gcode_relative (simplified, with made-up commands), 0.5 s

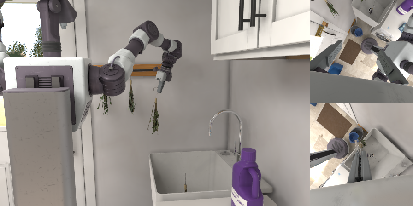R 555 -457 764, 19 27 -94, 81 -58 0, 3. L 357 20 1129, 13 -30 -94, -96 -28 -4, 104. Camera -876 -302 932, 98 -9 -15, -9 -100 -1

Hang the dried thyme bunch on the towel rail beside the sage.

T1 G91 G1 X35.0 Y41.2 Z55.7 A0.9 B-0.7 C-20.5 S0.0
